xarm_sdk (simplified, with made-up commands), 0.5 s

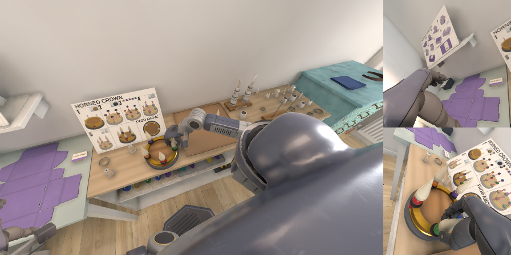R 429 -181 110, 0 0 -100, 75 66 0, 19, tips 15 30 124, 24 64 125, 6 64 125, -10 42 57, -22 41 51. L 400 328 264, 54 17 -83, -79 -24 -56, 96, tips 15 12 123, 21 -106 124, 4 -106 125, -13 -107 122, -28 -104 102. Base. Head -37 52. Camera 92 -47 695, 50 -37 -78, -60 -80 0
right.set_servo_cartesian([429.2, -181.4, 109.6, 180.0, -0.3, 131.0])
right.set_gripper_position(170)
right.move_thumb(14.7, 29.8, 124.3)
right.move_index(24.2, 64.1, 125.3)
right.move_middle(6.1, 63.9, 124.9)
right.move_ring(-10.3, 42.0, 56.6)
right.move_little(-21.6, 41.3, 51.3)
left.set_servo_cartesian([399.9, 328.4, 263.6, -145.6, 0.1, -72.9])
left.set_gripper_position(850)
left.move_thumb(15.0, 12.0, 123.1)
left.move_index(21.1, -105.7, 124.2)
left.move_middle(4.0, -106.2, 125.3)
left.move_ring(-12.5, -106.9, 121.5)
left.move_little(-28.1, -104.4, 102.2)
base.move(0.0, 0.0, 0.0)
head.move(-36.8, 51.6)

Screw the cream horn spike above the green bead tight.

right.set_servo_cartesian([430.9, -181.2, 110.1, 180.2, 0.0, 74.6])
right.set_gripper_position(40)
right.move_thumb(16.3, 49.2, 117.6)
right.move_index(22.3, 54.3, 122.4)
right.move_middle(5.9, 55.0, 121.3)
right.move_ring(-10.5, 42.3, 56.5)
right.move_little(-21.2, 41.3, 51.2)
left.set_servo_cartesian([400.1, 328.6, 263.9, -145.6, 0.2, -72.9])
base.move(0.0, -0.1, 0.0)
